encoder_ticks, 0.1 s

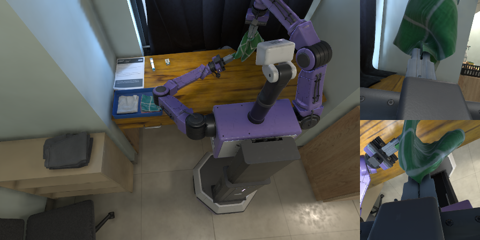R joints 162 -8 18 65 39 -114 74, 502 -82 446, 3 0 -100, -28 -96 -1, 6. L joints 74 39 87 92 54 -52 -128, 539 -36 264, 13 -91 40, -99 -14 -1, 2. Torso joints 667. Base. Camera -342 318 1179, 47 0 -88, -8 -100 -4
3890,1955,2253,2790,2495,746,2891,6,2888,2487,3035,3096,2666,1455,587,2,667,0,0,2048

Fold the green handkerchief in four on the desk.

3910,1978,2260,2853,2437,820,2766,5,3025,2547,2955,3143,2577,1522,701,0,667,0,0,2048
